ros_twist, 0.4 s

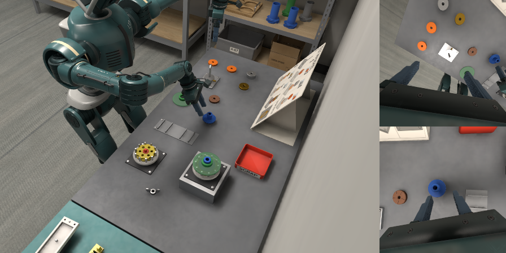R 461 65 934, 42 11 -90, 26 -97 0, 49. L 362 383 1111, 0 0 -100, 34 -94 -1, 110. Base. Camera 853 -847 1862, -30 62 -72, 88 47 4

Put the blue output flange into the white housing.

right_twist: {linear: {x: 0.018, y: 0.049, z: -0.001}, angular: {x: 0.03, y: -0.11, z: -0.01}}
right_gripper: {position: 0.049}
left_twist: {linear: {x: 0.000, y: 0.000, z: 0.000}, angular: {x: 0.00, y: 0.00, z: 0.00}}
left_gripper: {position: 0.110}
cmd_vel: {linear: {x: 0.000, y: 0.000}, angular: {z: 0.000}}
